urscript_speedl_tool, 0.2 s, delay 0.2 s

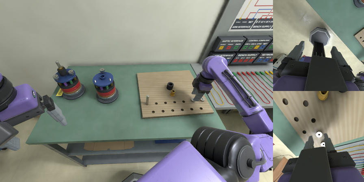R 334 521 423, -1 100 0, 12 1 99, 38. L -239 284 120, 0 100 0, 82 0 57, 94. Base. Head -34 49. Camera 591, 0 75 66, 100 0 0

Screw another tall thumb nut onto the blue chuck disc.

speedl(in_tool([0.000, -0.001, 0.046, 0.00, 0.00, 0.00]), a=5) # right
rq_move(151) # right
speedl(in_tool([0.000, 0.000, 0.000, 0.00, 0.00, 0.00]), a=5) # left
rq_move(0) # left
set_base([0.000, 0.000, 0.00])
set_head([0.00, 0.00])
